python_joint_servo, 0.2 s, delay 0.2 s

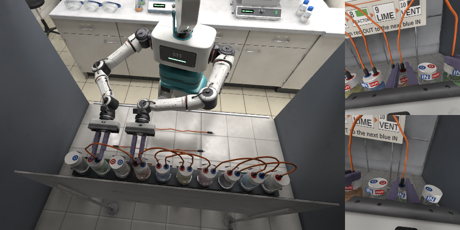R joints 65 39 -65 90 9 -36 62, 751 -159 169, 96 24 -17, 24 -97 0, 21. L joints 88 0 -100 73 11 -85 99, 711 4 169, 96 24 -17, 24 -97 -1, 21. Torso joints 354. Base. Camera 903 232 907, -52 -18 -83, -33 94 1
right.servo_j([1.133, 0.673, -1.138, 1.570, 0.164, -0.636, 1.074])
right.gripper.move(0.021)
left.servo_j([1.544, -0.006, -1.750, 1.270, 0.189, -1.491, 1.730])
left.gripper.move(0.021)
torso.move(0.354)
base.move(0.000, 0.000, 0.000)

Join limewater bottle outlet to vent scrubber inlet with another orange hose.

right.servo_j([1.119, 0.701, -1.130, 1.620, 0.161, -0.656, 1.080])
left.servo_j([1.545, 0.000, -1.745, 1.313, 0.188, -1.528, 1.732])
